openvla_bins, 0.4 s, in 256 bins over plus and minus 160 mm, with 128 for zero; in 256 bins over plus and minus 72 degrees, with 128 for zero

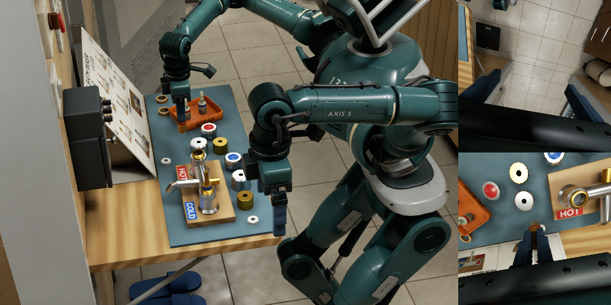R -127 -99 2018, 3 80 60, 18 58 -79, 9. L 73 95 1331, 4 80 59, 19 58 -80, 110. Base. Camera 1263, -4 -80 -59

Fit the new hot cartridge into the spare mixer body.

156 157 81 127 128 128 0 128 128 128 128 128 128 255 128 128 128
